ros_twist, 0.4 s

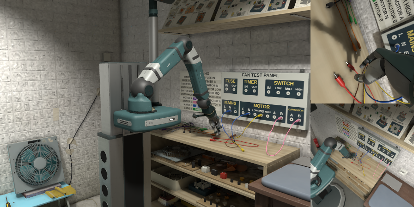R 94 552 42, 30 11 -95, -35 94 0, 13, tips 15 27 124, 15 67 125, 7 43 74. Base. Camera 1120 -815 457, -76 64 -14, 65 76 -1

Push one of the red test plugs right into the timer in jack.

twist: {linear: {x: -0.021, y: -0.002, z: -0.019}, angular: {x: 0.00, y: -0.03, z: 0.07}}
gripper: {position: 0.013}
thumb: {thumb_x: 0.000, thumb_y: 0.000, thumb_z: 0.000}
index: {index_x: 0.000, index_y: 0.000, index_z: 0.000}
middle: {middle_x: 0.000, middle_y: 0.000, middle_z: 0.000}
cmd_vel: {linear: {x: 0.000, y: 0.000}, angular: {z: 0.000}}
